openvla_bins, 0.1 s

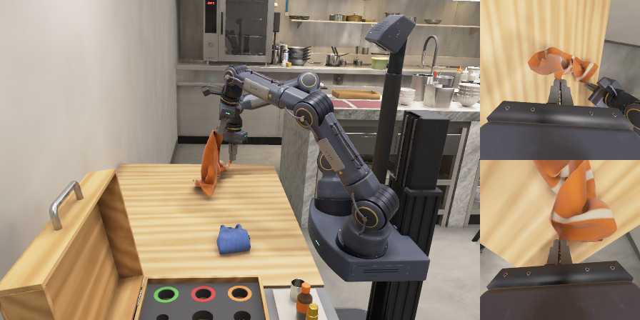R -31 -11 1711, -5 94 34, -85 -22 49, 2. L -71 -108 1458, -27 78 56, -3 -59 81, 2. Base. Camera 1485, 3 -94 -33

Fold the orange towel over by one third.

127 112 125 130 117 129 0 132 115 113 144 120 119 0 128 128 128
